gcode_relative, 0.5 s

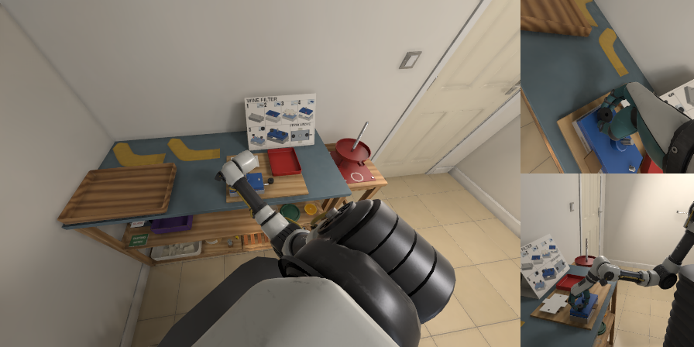R 519 -286 892, 0 -1 -100, 100 -5 0, 23, tips 16 27 124, 24 66 125, 6 66 125, -9 41 57, -21 41 52. Base. Head -41 50. Camera 50 -54 1539, 49 -42 -77, -65 -76 0

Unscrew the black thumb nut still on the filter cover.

G91 G1 X0.4 Y-0.6 Z0.1 A-0.3 B0.1 C58.1 S8.4
M100 (thumb) -0.3 -1.9 1.0
M100 (index) -0.2 1.4 0.2
M100 (ring) -0.6 3.3 -2.2
M100 (little) -0.3 0.8 -1.0
